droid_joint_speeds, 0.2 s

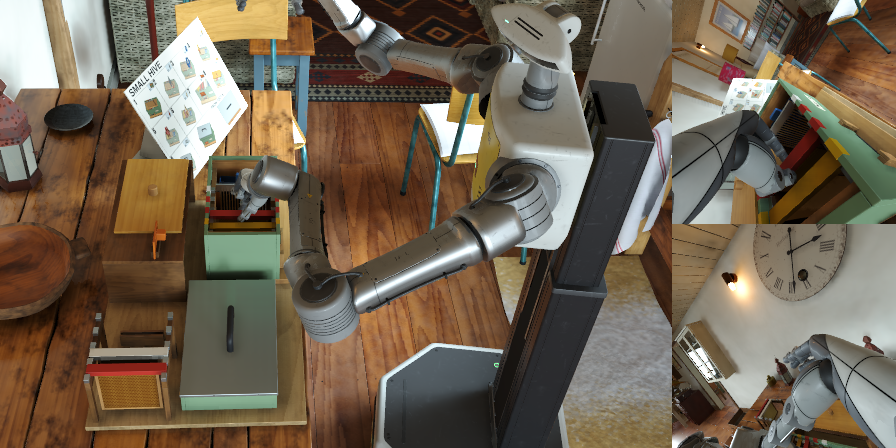R joints 51 49 7 87 -77 77 -142, 604 -223 571, -15 92 -37, 96 23 18, 104, tips 9 -10 133, 25 112 135, 7 113 135, -11 113 131. L joints 62 41 -69 114 47 -52 2, 638 -7 161, 40 4 -92, -16 99 -3, 5, tips 16 -35 135, 17 -65 135, 7 -49 68, -11 -47 60. Torso joints 716. Base. Camera 381 1365 1379, 2 -75 -67, -99 -9 6

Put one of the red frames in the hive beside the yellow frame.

[0.00, 0.00, 0.00, 0.00, 0.00, 0.00, 0.00, 0.00, 0.000, 0.000, 0.000, 0.000, 0.000, 0.000, 0.000, 0.000, 0.000, 0.000, 0.000, 0.000, -0.01, 0.00, 0.00, 0.00, -0.01, 0.01, 0.00, 1.00, 0.000, 0.000, 0.000, 0.000, 0.000, 0.000, 0.000, 0.000, 0.000, 0.000, 0.000, 0.000, 0.000, 0.000, 0.000, 0.00]
